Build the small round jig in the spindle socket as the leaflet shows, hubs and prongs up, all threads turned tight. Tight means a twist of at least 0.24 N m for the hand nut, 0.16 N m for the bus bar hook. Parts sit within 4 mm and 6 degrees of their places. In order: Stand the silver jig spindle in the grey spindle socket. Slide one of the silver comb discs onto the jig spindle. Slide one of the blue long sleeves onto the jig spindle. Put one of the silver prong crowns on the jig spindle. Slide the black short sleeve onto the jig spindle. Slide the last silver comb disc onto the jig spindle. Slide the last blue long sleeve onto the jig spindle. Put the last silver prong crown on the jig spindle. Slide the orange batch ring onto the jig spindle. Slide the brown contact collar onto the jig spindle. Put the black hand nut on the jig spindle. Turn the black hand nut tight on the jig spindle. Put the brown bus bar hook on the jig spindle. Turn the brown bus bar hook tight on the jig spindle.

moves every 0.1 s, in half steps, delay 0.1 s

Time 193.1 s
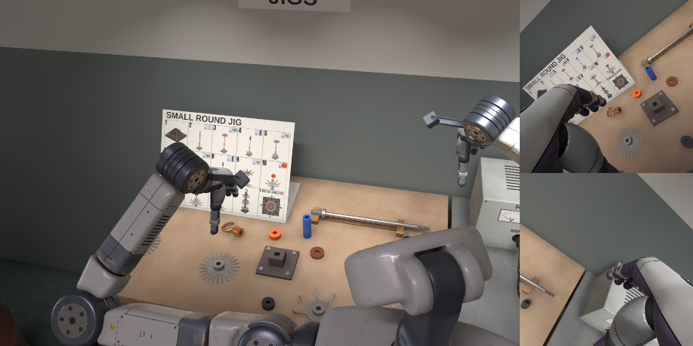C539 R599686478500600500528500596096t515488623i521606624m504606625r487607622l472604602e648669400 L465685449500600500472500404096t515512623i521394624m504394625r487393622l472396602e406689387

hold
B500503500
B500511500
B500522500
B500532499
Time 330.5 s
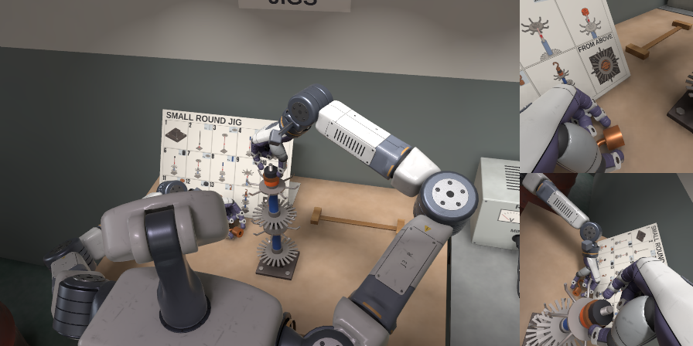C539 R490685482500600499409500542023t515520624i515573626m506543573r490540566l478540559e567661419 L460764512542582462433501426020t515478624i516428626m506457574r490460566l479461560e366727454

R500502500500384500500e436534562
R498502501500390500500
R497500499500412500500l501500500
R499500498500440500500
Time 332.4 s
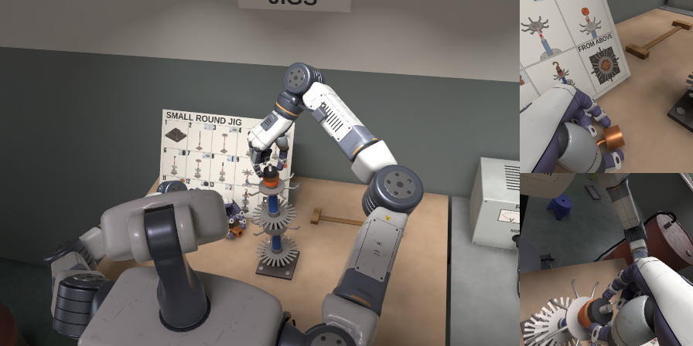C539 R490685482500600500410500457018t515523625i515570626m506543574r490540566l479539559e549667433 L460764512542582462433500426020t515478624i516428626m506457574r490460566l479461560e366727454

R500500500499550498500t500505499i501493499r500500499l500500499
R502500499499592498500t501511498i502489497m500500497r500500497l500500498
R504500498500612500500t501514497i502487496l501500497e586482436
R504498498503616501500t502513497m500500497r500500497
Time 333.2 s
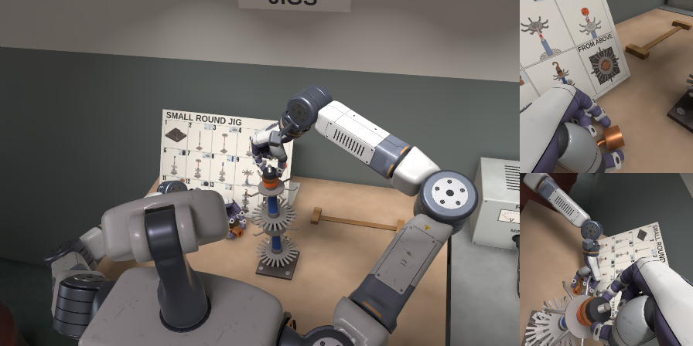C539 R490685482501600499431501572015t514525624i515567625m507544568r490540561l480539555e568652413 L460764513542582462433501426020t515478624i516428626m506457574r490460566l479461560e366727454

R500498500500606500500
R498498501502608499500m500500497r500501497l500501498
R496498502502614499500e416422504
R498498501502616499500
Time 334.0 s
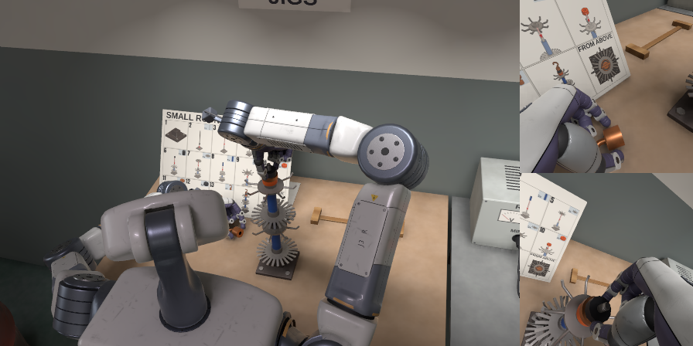C539 R490685482500600500576500565016t515525624i515567625m507545563r490541556l478541551e534628416 L460764512542582462433500426020t515478624i516428626m506457574r490460566l479461560e366727454

R497498499499606498500e420524546
R497498499500582500500e455542547
R500498500500552500500e481538536
R502498499500526500500
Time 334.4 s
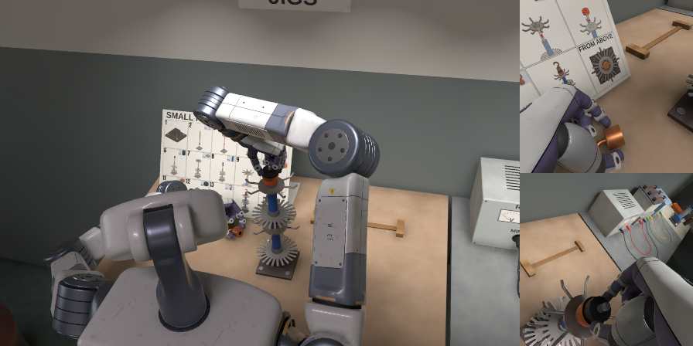C539 R490685483500600500600500503016t515525624i515567625m507545563r490543556l478542550e523634425 L460765513542582462433500426020t515478624i516428626m506457574r490460566l479461560e366727454

hold
hold
R499498498
hold
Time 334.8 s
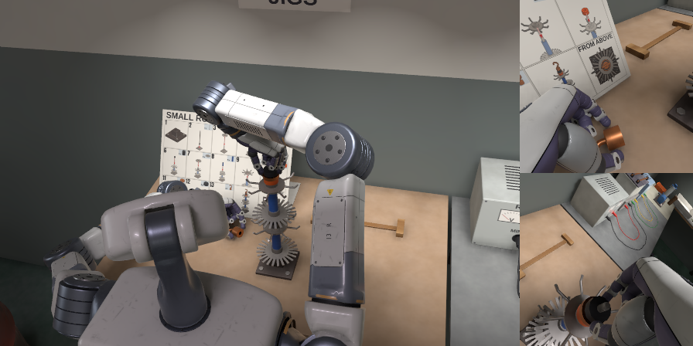C539 R490685482500600500600500496015t515525624i515567625m507545563r490543556l478542550e523634425 L460764513542582462433500426020t515478624i516428626m506457574r490460566l479461560e366727454

hold
hold
R501496497
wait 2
R500496500
hold
Rt502511497i501490497 Lt500495500i500506500
Rt501504499i501496499
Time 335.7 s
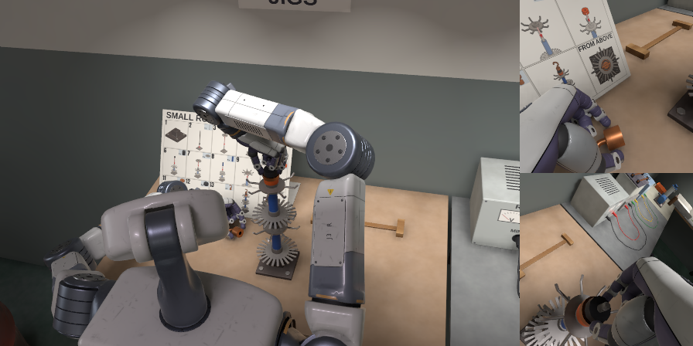C539 R490685482500600500600500496016t515525624i515567625m507545563r490543556l478542550e523634425 L460764513542582462433500426019t515477624i516429626m506457574r490460566l479461560e366727454

R500496500500494500500t500499500i500501500 Lt500495500i500506500
R500496500500456500500t500497500i500503500e520478478 Lt500496500i500506500
R500498500498412501500t500495500i500505500e550462457 Lt500497499i500505499
R501500497498388501500i500505500m500499505r500499502l500499501 Lt501491498i501510497m500500498r500500498l500500498
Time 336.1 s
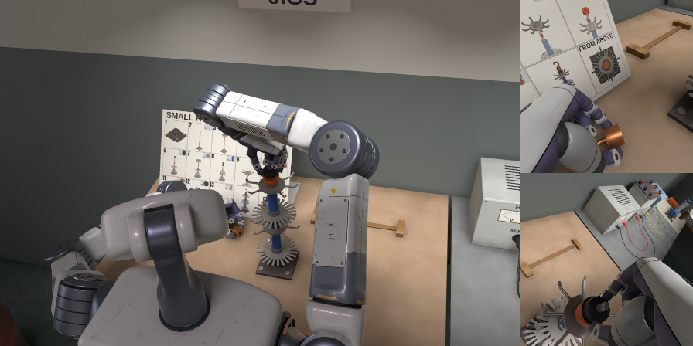C539 R490685482500600500596500527020t515522624i515570625m507545563r490543556l478542550e528630421 L460764513543582462433501426013t515474625i515434626m506457574r490460566l479461560e366727455

R501502497500382500500t500498500m500499506r500498506l501498505 Lt501484495i502516494m500500497r500500497l501500497
R500502500501382502500i500501500m500500507r500498504l500498504 Lt502482495i503516494m500500497
R500500500499380503500m500500506r500497504l501499506 Lt502481495i503517495m500500497r500500497l501499497
R500500500498382501500m500500505r500498504 Lm500500497r500500497
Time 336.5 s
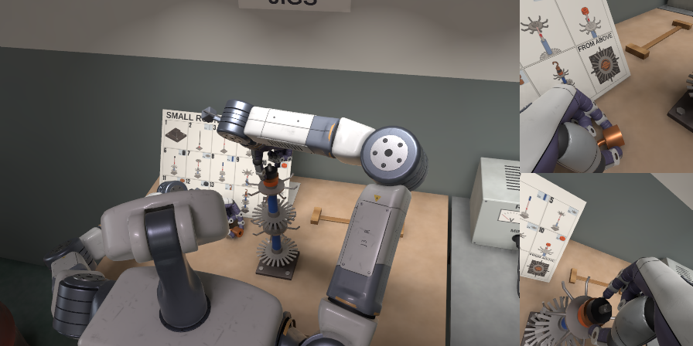C539 R490685482500600499542501591024t515520624i515574626m507544570r490541561l478540555e550634415 L460765513542582462433500426012t515473624i516436625m506456571r490460563l479461557e366727454

R500500500500384500500l501500504e595566483 Lm500500497l500500498
R500502500501388502500l500500502 Lm500500497r500500497l500500498
R500502500499390503500m500500501r500500502
R501502502499394503500r500501501e538566507 Lm500500497r500500497l500499498
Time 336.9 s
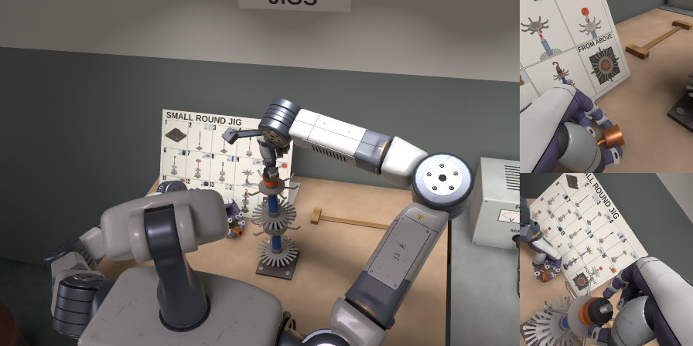C539 R490685482501600500461501592023t515520624i515574626m507543573r490539564l479539559e567649413 L460764512542582462433501426011t515472624i516436626m507456567r491460560l479460554e366727454

R501502502499400503500r500501501
R500500500499400503500r500501501 Lm500500497r499499498l500499498
R500502500498394501500e478558548
R499502503500388500500
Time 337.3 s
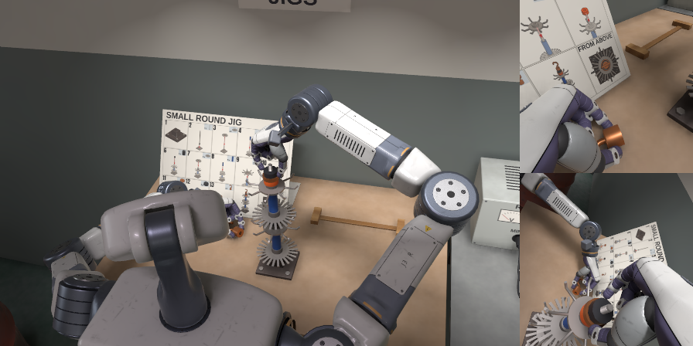C539 R490685482500600499409501542023t515520624i515574626m507543574r490540566l479539559e567661419 L460764512542582462433500426011t515473624i516436626m507456564r490459557l479459552e366727454

R498502501500386500500 Lm500499499r500499499l500499499
R497502499500390500500e421522561
R497500499500412500500
R500500500500442500500 Lr500498499
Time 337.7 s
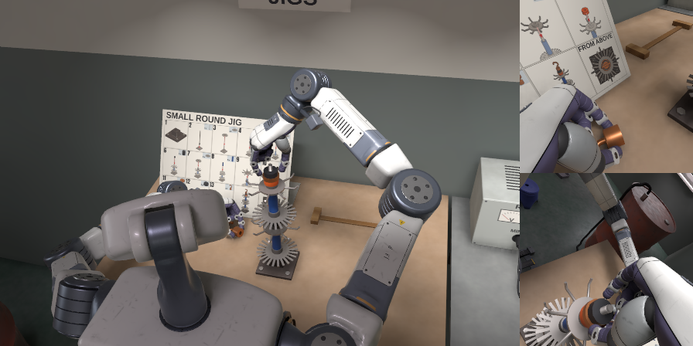C539 R490685482500600500405500468023t515520624i515574626m507543574r490540566l479539559e553667431 L460765513542582462433500426012t515472624i516436626m507455563r490458556l478458551e366727454

R502500499500470500500
hold
hold
hold
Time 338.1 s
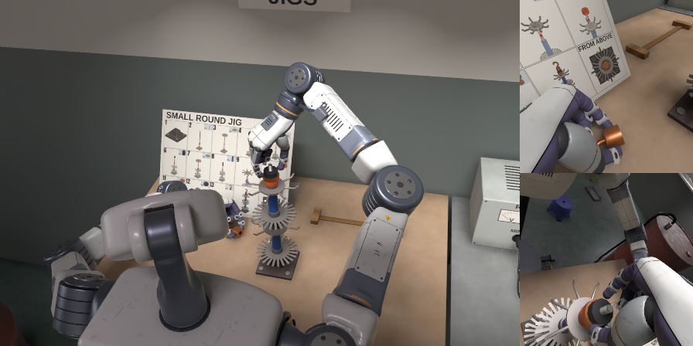C539 R490685482500600500410499456023t515520624i515574626m507543574r490540566l479539559e549667433 L460764512542582462433500426012t515472624i516436626m507455563r490457556l478458551e366727454

hold
hold
R500502500
R498502501
hold
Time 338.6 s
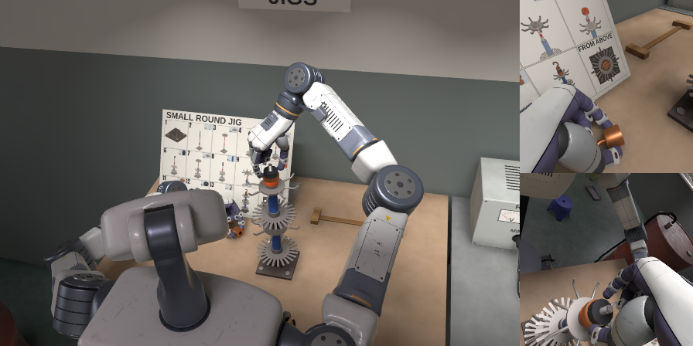C539 R490685482500600500410500456023t515520624i515574626m507543574r490540566l479539559e549667433 L460764512542582462433500426012t515472624i516436626m507455563r490457556l478458551e366727454

hold
hold
Rt500505500i500494500
R500500500500502500500 Lt503482495
Rt500505500i500494500
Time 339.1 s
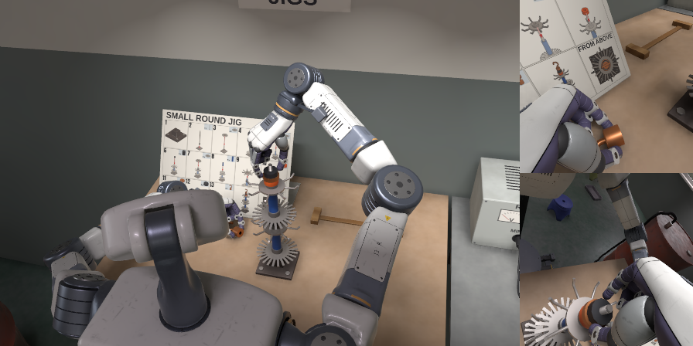C539 R490685482500600500410500457018t515523624i515569626m507543574r490540566l479539559e549667433 L460764512542582462433500426012t515472624i516436626m507455563r490457556l478458551e366727454

R500500500500510500500t500504500i500494500
R500500500499548498500t500504499i501494499e543494474
R503500501499592498500t501514497i502485496m500500498r500500498l500500498
R504500500502614499500t503524493i503477492m500500497r500500497e587478435
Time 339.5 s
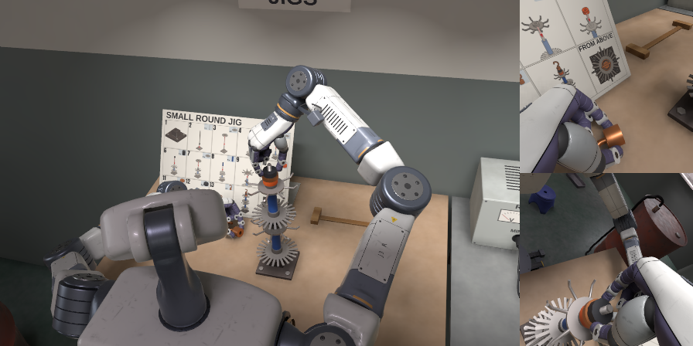C539 R490685483501600499401501489016t514524624i515566626m507543574r490540566l479539559e557666428 L460765513543582462433501426012t516472624i516436626m507455563r490457556l478458551e366727454

R504500498503618501500t504527492i504476491m500500497l501500497
R499500498501614502500t504528491i504475491m500500497r500500497e553448435
R497500499501610502500m500500497r500500497l501501498
R497500499503606501500m500500497l500501498
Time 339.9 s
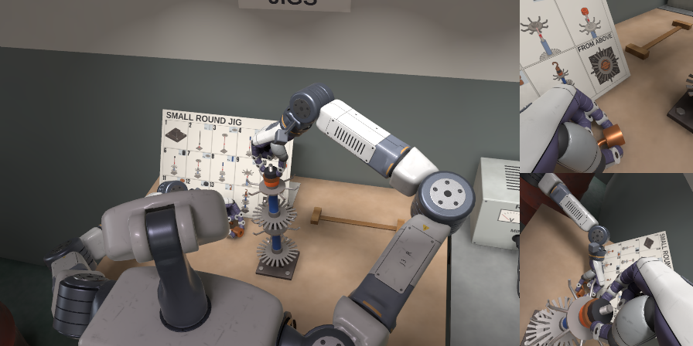C539 R490686482501600499424501566014t514525624i515566625m507544570r490540562l479540556e569656415 L460764512542582462433500426012t516472624i516436626m507455563r490457556l478458551e366727454

R499500498503604501500m500500497r500500497l500500498
R500500500500604500500m500500497l500500498e462420480
R500500500500610500500m500500497r500501497l500501498
R498498501499614498500
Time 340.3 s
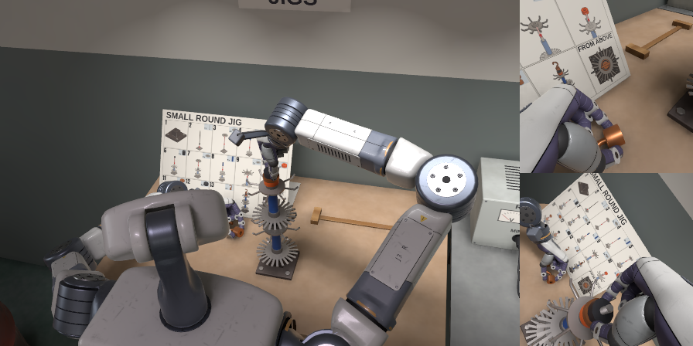C539 R490686482499600500491500600014t514526624i515566625m507544566r491540559l479540553e562640411 L460765512542582462433500426012t516472624i516436626m507455563r490457556l478458551e366727454

R500498500499618498500m500501497l500501498e402432517
R500500500501618497500r499501498
R500498500501618497500e384460529
R500498500499620498500
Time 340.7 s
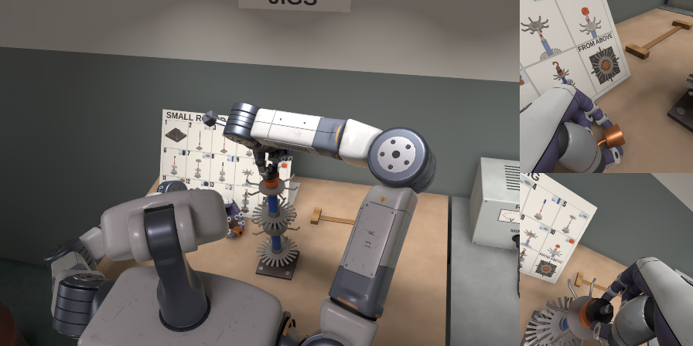C539 R490686482500600500568500573015t514526624i515566625m507545563r490542556l478542551e541629415 L460764512542582462433500426012t516472624i516436626m507455563r490457556l478458551e366727454

R498498501499620498500r500502499
R497498499499606498500
R497498499499582498500e444530539
R499498498499554498500e474534532
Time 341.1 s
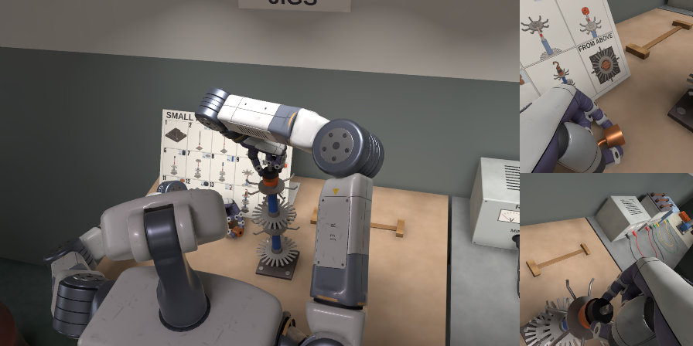C539 R490686483500600500600500507015t514526624i515566626m507545563r490543556l478542551e524632423 L460765513542582462433500426012t516472624i516436626m507455563r490457556l478458551e366727454

R501498497498524501500
hold
R499498498500500500500
R499498498
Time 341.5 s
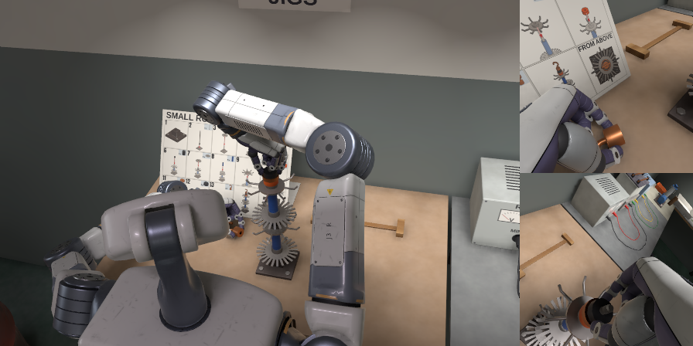C539 R490686482500600500600500496015t515526624i515566626m507545563r490543556l478542551e523634425 L460764513542582462433500426012t516472624i516436626m507455563r490457556l478458551e366727454

Rt504524493i504477492
Rt502511497i502489497
R500498500500498500500t500499500i500501500
R500498500500464500500t500497500i500503500e518484483
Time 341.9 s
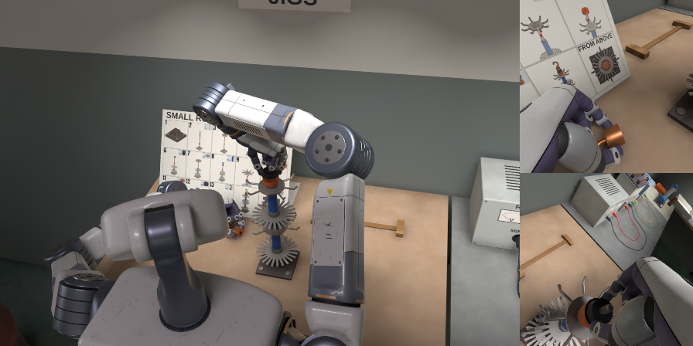C539 R490686482500600500600500497016t515525624i515567626m507545563r490543556l478542551e523634425 L460765513542582462433500426012t516472624i516436626m507455563r490457556l478458551e366727454

R500498500500420500500t500496500i500504500e545466462
R501500497500390500500t499494500i500506500m500499504r500499502l500499502
R501500497498382501500t500497500i500504500m500499506r500498506l500498505
R502502499498382501500m499500506r500498504l500499504
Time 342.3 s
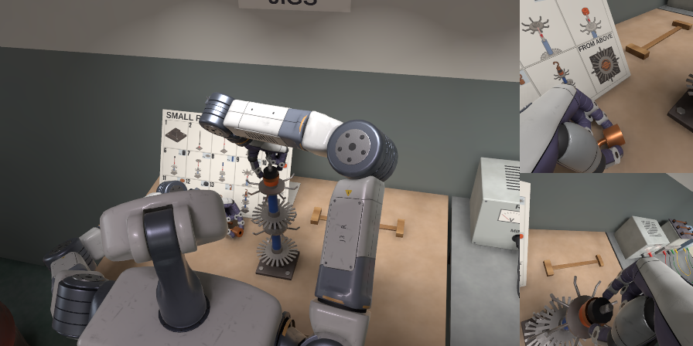C539 R490685482500600500578500563024t515519624i515573626m507544566r490542558l478540553e538631418 L460764512542582462433501426012t516472624i516436626m507455563r490457556l478458551e366727454

R501502502500384500500m499500506r500497504
R498500501500382500500m499500505r500498504l501499503e608550473
R499500498498382501500m500500502
R502500499499386503500m500500502l501499503e584570487
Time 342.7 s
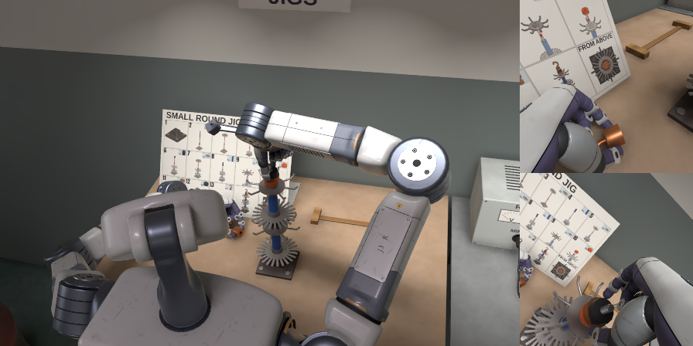C539 R490685482502600499504501600024t515520624i515574626m506543572r490539564l479539557e559640413 L460764512542582462433501426012t516472624i516436626m507455563r490457556l478458551e366727454

R501502502499392503500m500500502r500500502
R499502503499396503500r500501501e542590518
R498502501498392501500r500501501l500500501e520622546
R501502502498388501500r500501501
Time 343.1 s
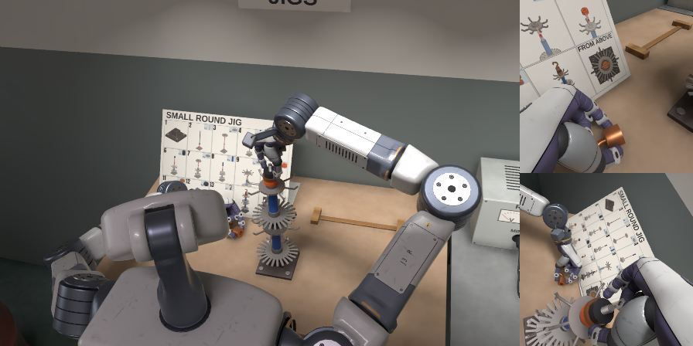C539 R490685482501600500432501573024t515520624i515574626m506543574r490540565l479539559e569660417 L460764512542582462433501426012t516472624i516436626m507455563r490457556l478458551e366727454

R504504503498388501500
R500500500501394502500
R497500499501416502500
R497500499500442500500
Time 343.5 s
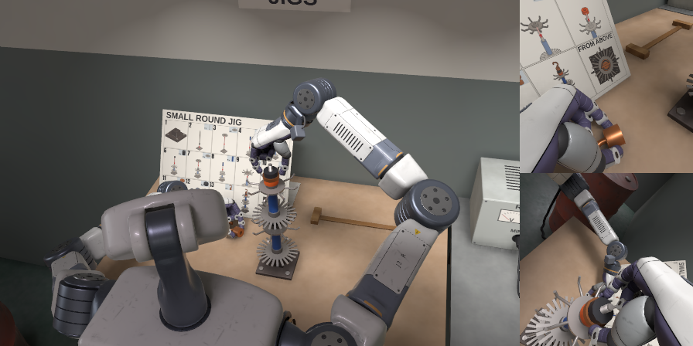C539 R490686482500600500400500509024t515520624i515574626m506543574r490540566l479539559e561671427 L460765513542582462433500426012t516472624i516436626m507455563r490457556l478458551e366727454

R500500500500470500500
hold
hold
hold
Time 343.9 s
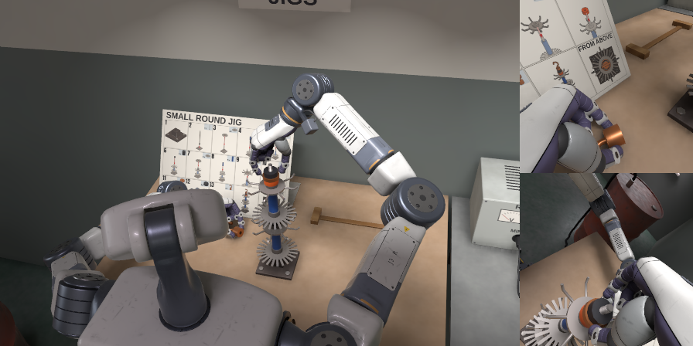C539 R490686482500600500400500496024t515520624i515574626m506543574r490540566l479539559e559672429 L460764512542582462433500426012t516472624i516436626m507455563r490457556l478458551e366727454

Rt500502500i500496500
R497500499499502498500t500505500i500494500
Ri500494500 Lt501483495
R500500500502502499500t500504500i500493500
Rt500504500i500493500
